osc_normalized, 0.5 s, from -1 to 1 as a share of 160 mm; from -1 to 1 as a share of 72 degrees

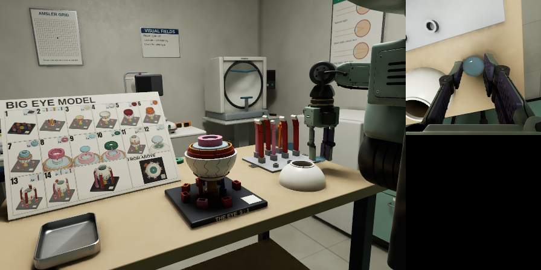R 584 -127 53, 1 0 -100, -11 -99 0, 33. Base. Camera -59 412 282, 95 -25 -20, -26 -96 -4

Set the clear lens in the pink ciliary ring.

[-0.137, 0.613, 0.379, -0.005, 0.004, -0.107, 0.51, 0.000, 0.000, 0.000]
